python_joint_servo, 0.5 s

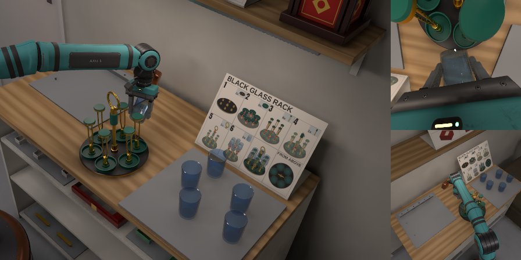R joints 36 16 84 -8 88 -42, 635 -450 103, -19 -3 -98, -13 99 -1, 63. Base. Camera -449 -1083 1064, 73 27 -63, 43 -90 11
arm.servo_j([0.623, 0.280, 1.467, -0.140, 1.530, -0.735])
arm.gripper.move(0.063)
base.move(0.000, 0.000, 0.000)

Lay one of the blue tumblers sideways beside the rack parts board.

arm.servo_j([0.399, 0.267, 1.582, -0.271, 1.660, -0.620])
arm.gripper.move(0.053)
